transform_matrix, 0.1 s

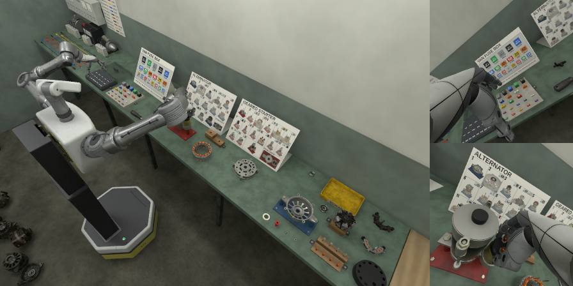R 633 -201 170, 0 10 -99, 99 -13 -1, 37, tips 14 21 134, 27 73 135, 6 76 134, -12 46 60. L 429 458 306, 1 0 -100, -100 0 -1, 104, tips 9 10 133, 25 -112 135, 6 -113 135, -11 -113 131. Base. Camera -121 -1107 1254, 50 43 -76, 67 -74 2
right matrix: 0.128 0.992 0.004 0.633 0.987 -0.128 0.100 -0.201 0.100 -0.009 -0.995 0.170; gripper: 0.037; thumb: 0.014 0.021 0.134; index: 0.027 0.073 0.135; middle: 0.006 0.076 0.134; ring: -0.012 0.046 0.060
left matrix: 0.001 -1.000 0.005 0.429 -1.000 -0.001 -0.001 0.458 0.001 -0.005 -1.000 0.306; gripper: 0.104; thumb: 0.009 0.010 0.133; index: 0.025 -0.112 0.135; middle: 0.006 -0.113 0.135; ring: -0.011 -0.113 0.131
base: 0.000 0.000 0.000

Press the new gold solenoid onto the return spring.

right matrix: 0.128 0.992 0.002 0.635 0.987 -0.127 0.099 -0.201 0.099 -0.010 -0.995 0.169; gripper: 0.023; thumb: 0.019 0.064 0.119; index: 0.023 0.053 0.128; middle: 0.006 0.056 0.127
left matrix: 0.001 -1.000 0.003 0.432 -1.000 -0.001 0.001 0.457 -0.001 -0.003 -1.000 0.305
